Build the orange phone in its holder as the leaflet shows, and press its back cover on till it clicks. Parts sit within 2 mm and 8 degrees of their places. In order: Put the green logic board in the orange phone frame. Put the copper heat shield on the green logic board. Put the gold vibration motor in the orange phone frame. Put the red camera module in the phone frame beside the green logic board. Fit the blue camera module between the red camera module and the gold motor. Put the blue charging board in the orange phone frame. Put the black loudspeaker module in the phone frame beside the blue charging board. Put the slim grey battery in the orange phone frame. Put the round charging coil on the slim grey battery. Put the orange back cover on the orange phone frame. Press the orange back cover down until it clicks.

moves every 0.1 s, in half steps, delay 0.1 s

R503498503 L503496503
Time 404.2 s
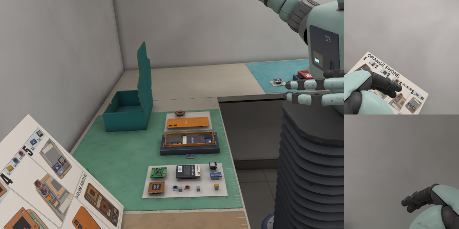C525 R519508471457552426410482540080t513490603i518589604m503590605e574501566 L545535343439513578579505561080t513510603i518411604m503411605e638586337

Lm500501500
Li498500500m500516499
Li496500500m500537488
Li496500500m501546468
Li497500500m502534463
hold
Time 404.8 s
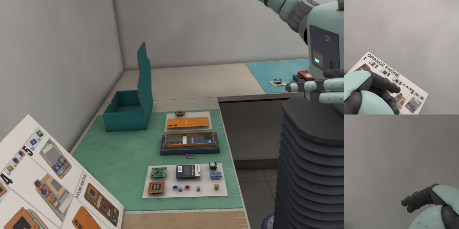C525 R519508471457552426410483540080t513490603i518589604m503590605e574501566 L545535343439513578579505561064t513510603i514411604m504455584e638586337

hold
Lm500501494
hold
L502498506493502501500t500494501i500505501m500500497
L502502512486508501500t500491500i500510498
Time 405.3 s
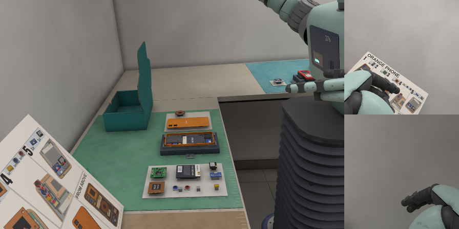C525 R519508471457552426410483540080t513490603i518589604m503590605e574501566 L545535343439514578579505561060t513510603i513412604m505463563e638586337

L501504517477512501500t500489495i500512493
L502506522470514501500t500487488i500513486
L502508527463518502500t500489487i500511489
L500508531457522502500t500491491i500503494
L500510534454524501500t500496496i500503499e476486484
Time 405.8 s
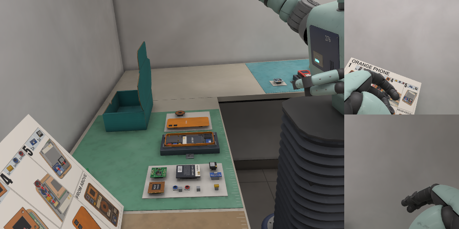C525 R519508471457552426410483540080t513490603i518589604m503590605e574501566 L545538348449535579586522546031t513491593i513432592m505463562e635585336

L501512538452526501500i500501500e474486485
L502512540447528502500t500495499i501509498m500500499
L502512543446528503500t500498500i500501500m500499500
L501516546444528502500t500495499i500504499m500500499
L501516546444528502500t500501500i499497501m500500501
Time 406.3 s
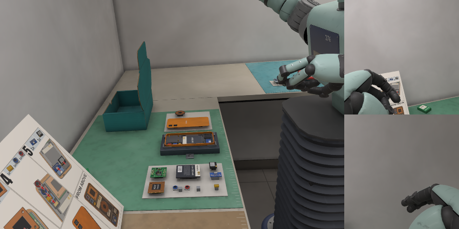C525 R519508471457552426410483540080t513490603i518589604m503590605e574501566 L546544359466570563592538508024t513486590i513436591m505463562e629580331

L501514546446528503500e473470480
L503514544447528502500e469466481
L503514541450526502500i500499500
L503512539453524503500
L504512536457522502500
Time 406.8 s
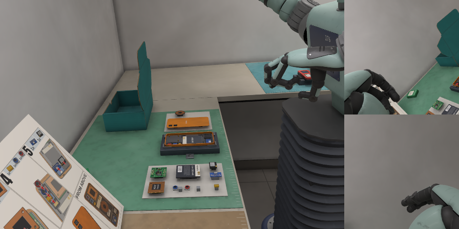C525 R519508471457552426410483540080t513490603i518589604m503590605e574501566 L546550369476593528588533465025t513487590i513434592m505463563e623570326

L503510532464518501500
L502508527470516501500
L502506522476514502500
R503496500 L503502513486508501500
L504498507
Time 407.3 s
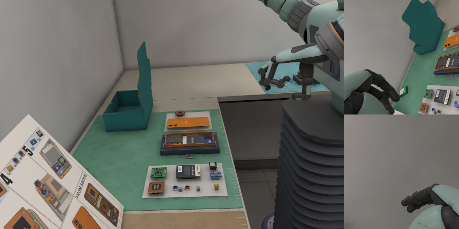C525 R519508472457552426410483540080t513490603i518589604m503590605e574501566 L546553375477597502580520444025t513487590i513434592m505463563e618560323

L503498503498500501500
hold
L503496500500500500500
Le480520504
Le453546513
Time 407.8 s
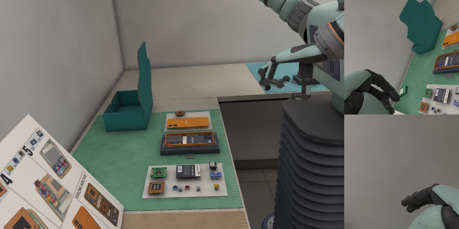C525 R519507471457552426410483540080t513490603i518589604m503590605e574501566 L546553375477597501580520443025t513487590i513434592m505463563e617559323

Le438556520
Le434554524
Le432550528
Le435544531
Le439536533
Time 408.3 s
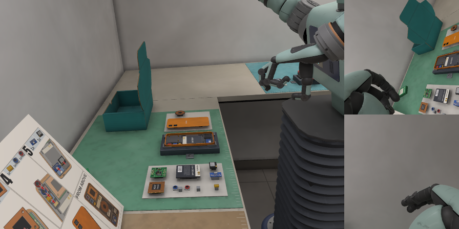C525 R519508471457552426410483540080t513490603i518589604m503590605e574501566 L546553375477597502580520443025t513487590i513434592m505463563e602574328

Le455524527
hold
hold
hold
hold
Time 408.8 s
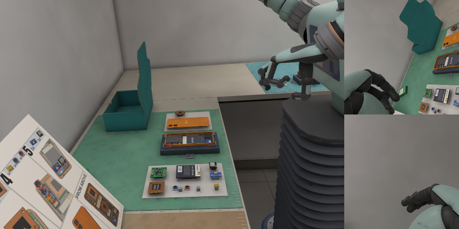C525 R519507471457552426410483540080t513490603i518589604m503590605e574501566 L546553376477597501580520443025t513487590i513434592m505463563e593579333

L492494506502492499500t500502500i500497500
L482492510505480496500t500503501e498476488
L469494516507464496500e494464484
L457496523509452495500t500501500e482456484
L448500528512442495500e473438486
